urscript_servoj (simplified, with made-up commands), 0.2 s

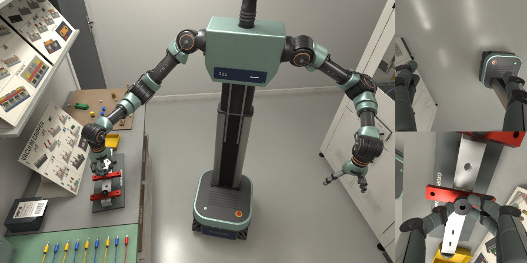R joints 20 40 67 -145 92 -143, 481 -550 109, -2 -4 -100, 62 -78 2, 18, tips 0 -17 144, 12 17 146, -12 18 146. L joints -13 64 100 -118 81 -81, 378 502 138, 0 0 -100, 0 -100 0, 126, tips 0 75 145, 12 -74 147, -12 -74 147. Torso joints 880. Base. Camera 1167 7 1046, -73 -14 -66, -19 98 1
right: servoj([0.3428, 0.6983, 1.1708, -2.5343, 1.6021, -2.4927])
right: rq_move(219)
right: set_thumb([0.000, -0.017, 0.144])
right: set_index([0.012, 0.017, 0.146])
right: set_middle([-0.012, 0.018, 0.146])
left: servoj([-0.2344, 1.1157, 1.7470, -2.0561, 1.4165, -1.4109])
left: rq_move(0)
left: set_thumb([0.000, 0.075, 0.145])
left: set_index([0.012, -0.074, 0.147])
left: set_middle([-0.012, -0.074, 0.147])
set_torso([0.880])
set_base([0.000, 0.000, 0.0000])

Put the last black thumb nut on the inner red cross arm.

right: servoj([0.3472, 0.6921, 1.1578, -2.5414, 1.5947, -2.4983])
right: rq_move(249)
right: set_thumb([0.000, 0.004, 0.134])
right: set_index([0.012, 0.000, 0.139])
right: set_middle([-0.012, 0.001, 0.139])
left: servoj([-0.2323, 1.1134, 1.7470, -2.0584, 1.4194, -1.4111])
set_base([0.000, 0.000, 0.0004])
